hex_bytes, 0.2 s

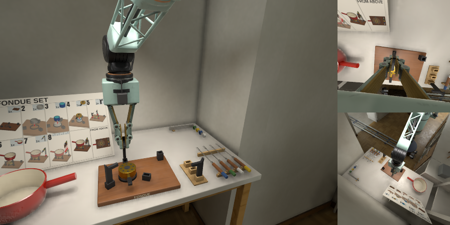R -164 352 624, 0 100 0, 95 0 32, 9. Camera 1200, 1 34 94, 100 -3 0

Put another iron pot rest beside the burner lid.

803801836800800800FFD
